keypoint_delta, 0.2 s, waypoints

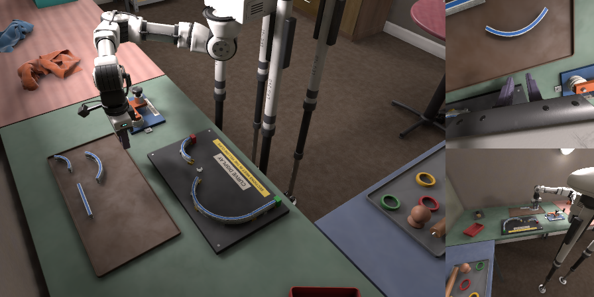R -286 720 770, 0 100 0, -49 -1 87, 26. Base. Camera 809, 1 70 72, 100 -1 0

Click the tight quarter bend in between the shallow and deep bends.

R458497494487501493513501503 B500500500
